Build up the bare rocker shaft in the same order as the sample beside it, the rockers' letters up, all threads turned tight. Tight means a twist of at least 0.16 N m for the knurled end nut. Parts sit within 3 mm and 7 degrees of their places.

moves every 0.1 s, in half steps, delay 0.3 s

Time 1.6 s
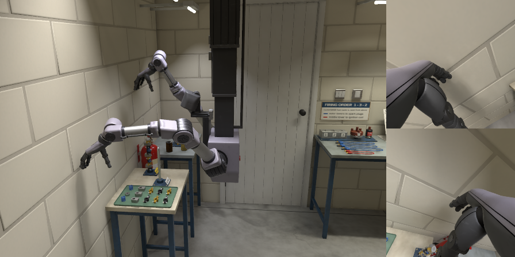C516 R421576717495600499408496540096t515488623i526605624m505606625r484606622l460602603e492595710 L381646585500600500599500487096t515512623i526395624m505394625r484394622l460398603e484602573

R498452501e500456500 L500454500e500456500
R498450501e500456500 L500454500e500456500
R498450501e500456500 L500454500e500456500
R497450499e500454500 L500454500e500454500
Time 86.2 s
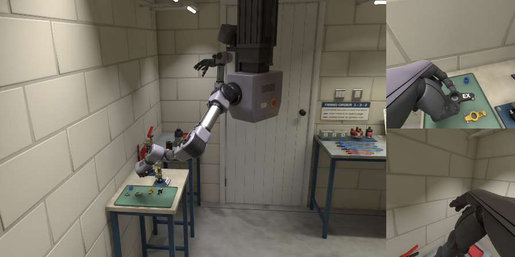C516 R509560797433574500458462582096t515488623i526605624m505606625r484606622l460602603e547610750 L423691659508588546600491500010t515472624i522436626m505456564r488458557l473461553e497623578

L501418571500496500500
L511428577
L530444583500498500500
L545462584t503485496i498515495
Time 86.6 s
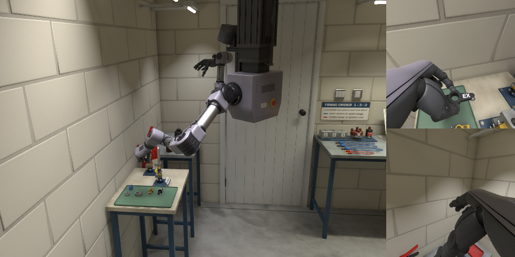C516 R509560797433574500458462582096t515488623i526605624m505606625r484606622l460602603e547610750 L421672675507588546600491503011t514472624i522436625m505455563r488457556l472460551e490625584

L560480585
L565492580
L554500560500498500500
L539502540
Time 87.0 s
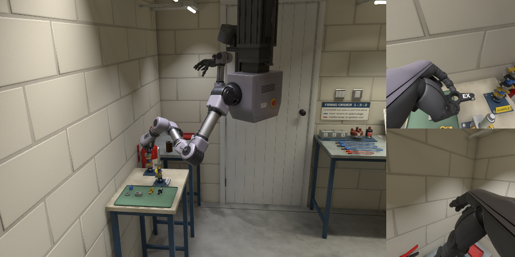C516 R509560797433574500458462582096t515488623i526605624m505606625r484606622l460602603e547610750 L428662691506588546600491504011t514472624i522437625m505455563r488457556l472460551e495643602

L520502521
hold
hold
hold
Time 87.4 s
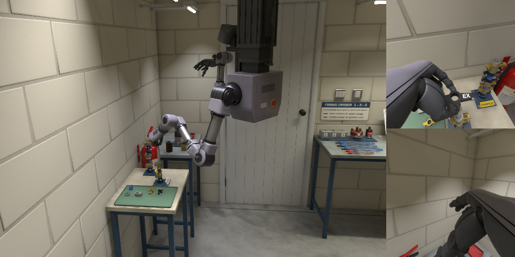C516 R509560797433574500458462582096t515488623i526605624m505606625r484606622l460602603e547610750 L439662702506588547599491505011t514472624i522437626m505455563r488457556l472460551e510659629

hold
hold
L500510500500496500500t504486496
L502522499500492500500
L502532499
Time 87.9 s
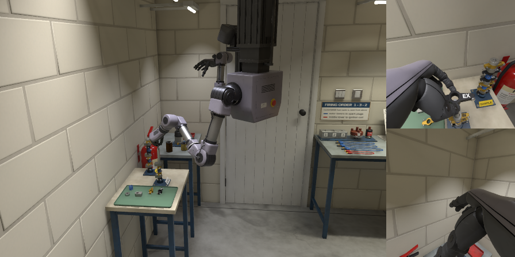C516 R509560797433574500458462582096t515488623i526605624m505606625r484606622l460602603e547610750 L439662702506588546599491505011t514472624i522437626m505455563r488457556l472460551e512659631

L500536500
L499552498
L500572500
L500588500t503484496
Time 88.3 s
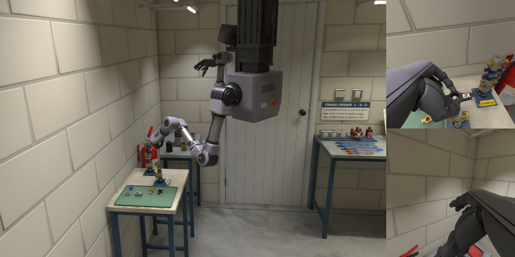C516 R509560797433574500458462582096t515488623i526605624m505606625r484606622l460602603e547610750 L439667702504588547599491508011t515472624i522437626m505455563r488457556l472460551e515660632

L500586500
L500570500
L502548499
L500520500
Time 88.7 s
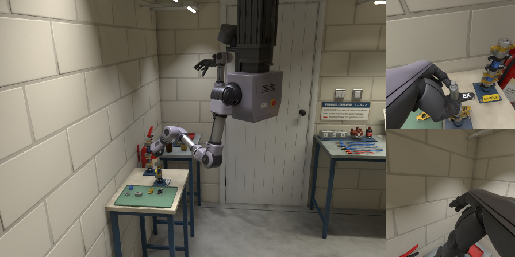C516 R509560797433574500458462582096t515488623i526605624m505606625r484606622l460602603e547610750 L439683702504588547599491508011t515473624i522437625m505455563r488457556l472460551e520661630

hold
L500500500t503486496
hold
Lt502490498i499511497
